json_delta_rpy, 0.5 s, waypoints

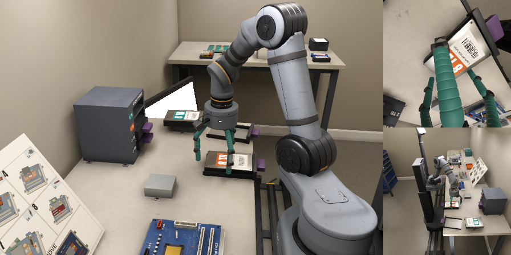R 307 -370 22, 1 -2 -100, -100 1 -1, 118. Base. Camera 269 511 592, 13 -88 -45, -99 -14 -1

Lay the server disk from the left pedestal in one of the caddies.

{"arm": {"position": {"x": -0.9, "y": 0.1, "z": 14.5}, "rotation": {"roll": -0.1, "pitch": 0.4, "yaw": 0.1}, "grip": 1.00}, "base": {"forward": -0.1, "left": -0.6, "turn_left": 0.0}}
